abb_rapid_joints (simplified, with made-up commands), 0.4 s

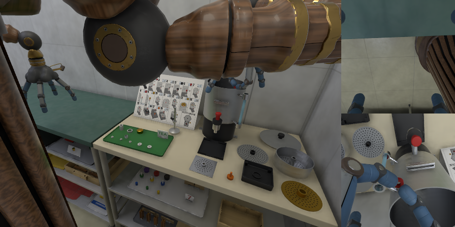R joints 74 93 -81 119 95 -94 10, 577 -395 324, 6 -1 -100, 81 58 4, 9, tips 0 -14 162, 122 0 174, 0 14 162, -121 0 175. L joints 102 108 -107 142 -93 65 -9, 354 474 189, 1 0 -100, 68 -74 0, 195, tips 0 110 179, 110 0 179, 0 -110 179, -110 0 179. Torso joints 364. Base. Camera -147 -403 548, 82 34 -46, 39 -92 2
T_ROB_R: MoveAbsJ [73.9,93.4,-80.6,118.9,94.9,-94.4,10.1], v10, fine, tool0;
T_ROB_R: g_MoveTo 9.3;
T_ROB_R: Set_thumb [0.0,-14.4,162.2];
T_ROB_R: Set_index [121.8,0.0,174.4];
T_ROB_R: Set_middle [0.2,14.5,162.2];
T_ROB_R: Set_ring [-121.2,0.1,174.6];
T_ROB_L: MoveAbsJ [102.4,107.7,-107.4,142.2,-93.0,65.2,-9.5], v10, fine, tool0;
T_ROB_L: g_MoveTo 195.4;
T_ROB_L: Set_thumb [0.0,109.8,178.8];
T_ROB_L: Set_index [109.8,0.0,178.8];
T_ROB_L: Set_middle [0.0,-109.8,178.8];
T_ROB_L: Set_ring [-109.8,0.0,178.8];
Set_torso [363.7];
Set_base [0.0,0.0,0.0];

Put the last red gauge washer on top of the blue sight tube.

T_ROB_R: MoveAbsJ [73.6,92.4,-81.5,109.5,95.2,-94.9,1.4], v150, fine, tool0;
T_ROB_R: g_MoveTo 0.0;
T_ROB_R: Set_thumb [0.0,-12.8,161.0];
T_ROB_R: Set_index [121.5,0.0,174.6];
T_ROB_R: Set_middle [0.2,11.0,159.7];
T_ROB_R: Set_ring [-120.8,0.1,174.8];
